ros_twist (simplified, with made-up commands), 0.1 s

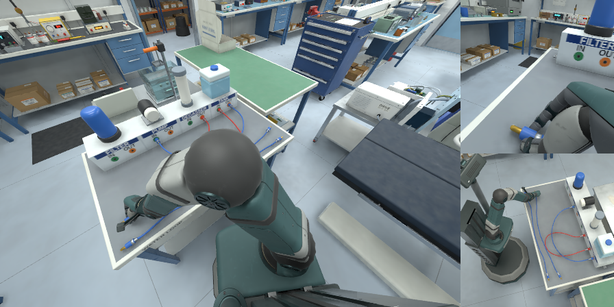R 227 527 14, -30 46 -84, 84 54 0, 3, tips 16 34 124, 16 60 125, 7 45 63. Base. Camera 14 164 632, 61 -7 -79, -11 -99 0

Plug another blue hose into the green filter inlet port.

twist: {linear: {x: 0.047, y: 0.022, z: 0.112}, angular: {x: 0.00, y: 0.42, z: -0.42}}
gripper: {position: 0.000}
thumb: {thumb_x: -0.005, thumb_y: -0.015, thumb_z: 0.005}
index: {index_x: -0.003, index_y: 0.013, index_z: 0.009}
middle: {middle_x: 0.000, middle_y: 0.000, middle_z: 0.000}
cmd_vel: {linear: {x: 0.000, y: 0.000}, angular: {z: 0.00}}
